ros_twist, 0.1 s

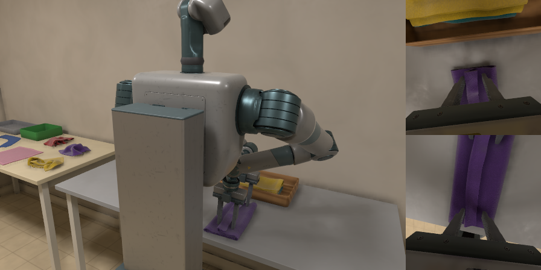R 324 -9 836, 0 8 -100, 4 -100 -8, 52. L 523 0 837, 0 8 -100, 3 -100 -8, 52. Base. Camera -666 -417 1532, 85 45 -28, 47 -88 1

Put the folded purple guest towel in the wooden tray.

right_twist: {linear: {x: -0.011, y: 0.087, z: 0.000}, angular: {x: 0.02, y: 0.01, z: 0.00}}
right_gripper: {position: 0.052}
left_twist: {linear: {x: -0.010, y: 0.085, z: -0.003}, angular: {x: 0.04, y: -0.03, z: 0.00}}
left_gripper: {position: 0.052}
cmd_vel: {linear: {x: 0.000, y: 0.000}, angular: {z: 0.00}}
